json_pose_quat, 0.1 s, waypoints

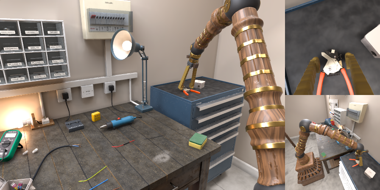R 886 -515 994, 28 -6 -96, -20 -98 0, 80. Camera -90 569 1401, 78 -53 -32, -56 -83 0
{"arm": {"position": [0.886, -0.515, 0.994], "rotation": [0.014, 0.984, -0.099, 0.145], "gripper": 0.080}}

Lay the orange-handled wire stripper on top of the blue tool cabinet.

{"arm": {"position": [0.869, -0.512, 1.051], "rotation": [0.017, 0.984, -0.099, 0.145]}}
